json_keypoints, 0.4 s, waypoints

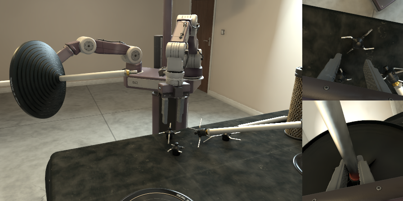R 680 -269 237, 71 71 4, -7 12 -99, 22. L 539 238 98, 5 -1 -100, -68 74 -4, 50. Camera 1355 500 465, -87 -37 -32, -40 92 0
{"right": {"points": [594.8, -353.3, 232.2, 681.1, -271.2, 257.7, 678.4, -266.1, 216.4]}, "left": {"points": [532.9, 239.6, 217.7, 515.6, 263.9, 96.4, 562.8, 212.5, 99.4]}}

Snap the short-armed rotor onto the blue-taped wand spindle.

{"right": {"points": [595.2, -352.6, 232.5, 680.8, -269.4, 248.3, 679.5, -266.7, 228.5]}, "left": {"points": [559.0, 266.4, 219.9, 566.1, 298.3, 99.3, 585.7, 231.3, 103.0]}}
